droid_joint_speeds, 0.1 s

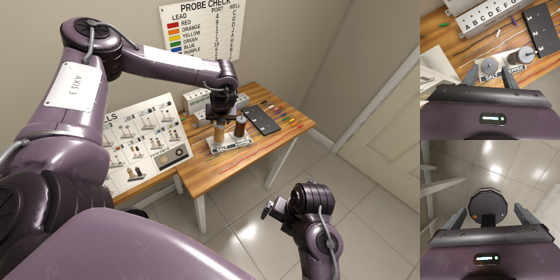R joints -2 1 -29 117 0 -114 29, 371 -56 90, 0 0 -100, 0 -100 0, 110. L joints 108 44 -124 94 -63 -15 -10, 596 306 167, 39 24 -89, 52 -85 0, 53. Torso joints 791. Base. Head 33 49. Camera 121 45 678, 54 36 -76, 55 -84 0

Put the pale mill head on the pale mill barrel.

[0.01, -0.01, 0.01, -0.01, 0.00, 0.00, -0.01, 0.00, 0.33, 0.01, 0.24, 0.22, -0.52, 0.19, 0.27, 0.43, 0.000, 0.000, 0.000, 0.00, 0.00, 0.00]
